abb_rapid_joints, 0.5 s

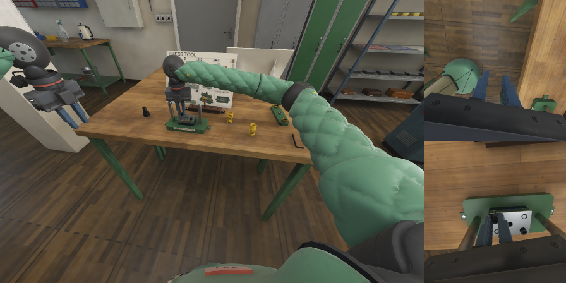R joints 85 27 -79 98 -94 99 83, 779 2 930, 1 0 -100, -21 -98 0, 12. L joints 108 67 -93 122 103 -97 -64, 623 340 1030, 0 0 -100, 86 -50 0, 26. Torso joints 550. Camera 144 -14 1313, 71 -16 -69, -21 -98 0
T_ROB_R: MoveAbsJ [85.1,26.7,-78.5,98.1,-94.0,99.3,82.7], vmax, fine, tool0;
T_ROB_R: g_MoveTo 12.0;
T_ROB_L: MoveAbsJ [107.5,67.0,-92.8,122.3,102.5,-97.4,-64.2], vmax, fine, tool0;
T_ROB_L: g_MoveTo 25.7;
Set_torso [549.7];

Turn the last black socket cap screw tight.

T_ROB_R: MoveAbsJ [84.4,26.7,-77.7,98.1,-94.0,100.0,145.4], vmax, fine, tool0;
T_ROB_R: g_MoveTo 0.0;
